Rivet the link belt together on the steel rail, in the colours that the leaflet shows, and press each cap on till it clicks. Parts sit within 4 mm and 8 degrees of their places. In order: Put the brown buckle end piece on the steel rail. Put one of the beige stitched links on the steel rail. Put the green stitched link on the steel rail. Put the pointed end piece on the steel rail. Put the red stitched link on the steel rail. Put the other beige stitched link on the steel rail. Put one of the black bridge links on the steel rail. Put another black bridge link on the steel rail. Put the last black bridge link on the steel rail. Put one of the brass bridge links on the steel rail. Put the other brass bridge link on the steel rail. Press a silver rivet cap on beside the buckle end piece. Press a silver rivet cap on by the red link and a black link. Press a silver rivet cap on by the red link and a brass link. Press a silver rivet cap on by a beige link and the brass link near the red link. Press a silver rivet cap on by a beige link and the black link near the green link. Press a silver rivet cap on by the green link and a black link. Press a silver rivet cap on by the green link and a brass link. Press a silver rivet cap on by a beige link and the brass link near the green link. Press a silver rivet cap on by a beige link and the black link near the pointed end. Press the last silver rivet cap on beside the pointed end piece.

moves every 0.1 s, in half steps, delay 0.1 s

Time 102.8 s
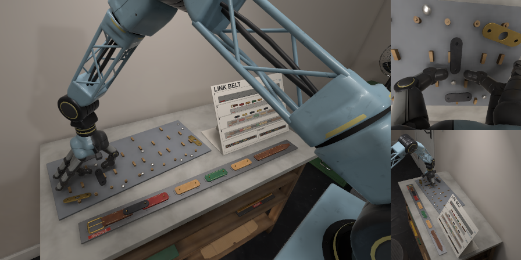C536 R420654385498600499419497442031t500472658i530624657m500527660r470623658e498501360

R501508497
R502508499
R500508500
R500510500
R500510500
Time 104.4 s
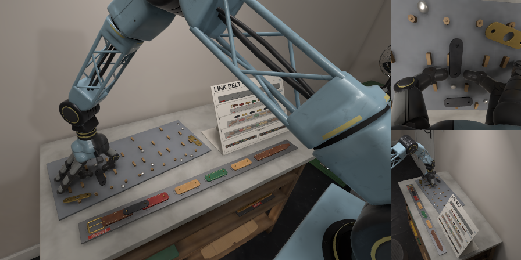C536 R420658385498600499419498442027t500474658i530624657m500524660r470623658e497503360

Rt500504500m500495500
Rm500495500
Rt500503500m500495500
Rt500499499m500499499
Rt500500499i500498502m500497498r500500499
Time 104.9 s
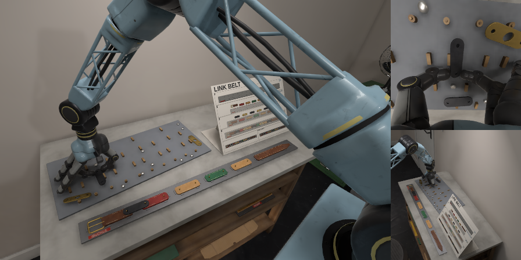C536 R420658385497600499419497442019t500477658i530624657m500519661r470623658e497503360

Rt500501498i500493506m500496497r500497502
Rt500503499m500495498r500495504
R500492500t500504499i500492506m500494498r500496503
R500478500t500504499i500492506r500497502
R501466502t500504499i500492506m500492497r500497503
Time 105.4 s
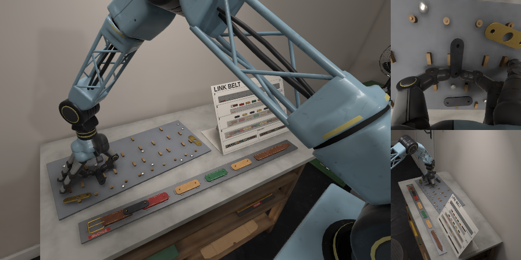C536 R420656385497600499419497442017t500478657i530615664m500518660r470612667e497502360

R500460500t500504499i500492505r500498502
R500470500i500492505m500491496r500499501
Rt500504499i500492505m500495498r500498501
Ri500492505
Rt500501501i500519486m500501503r500515487
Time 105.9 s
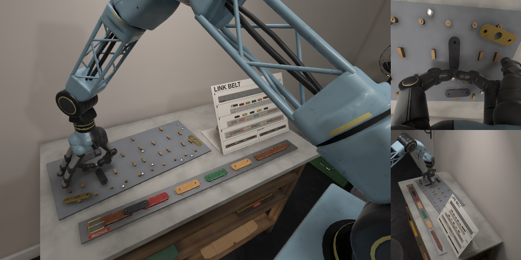C536 R420650385497600499419497442003t500482656i530604672m500509656r470608670e499498359

Rt500503502m500499504
Rt500504501r500514489
Rt500505501m500497501
R500502500t500498500m500506500
R500508500t500493501m500511500
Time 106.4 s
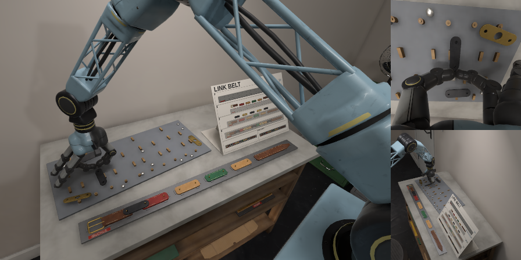C536 R420650385497600499419497442000t500486658i530624657m500508660r470625657e499498359

R500512500t500489500m500514500
Rt500488501m500513500
R500502500t500490501m500510500
Rm500506500
Rt500497500
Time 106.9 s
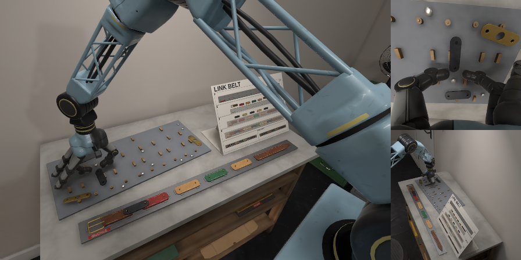C536 R420652385498600499419497442030t500472659i530625657m500526660r470625657e498500359

Rt500499499
hold
R500500500499500498500
R502504499495500496500
R503508498492500495500
R505510497490502495500
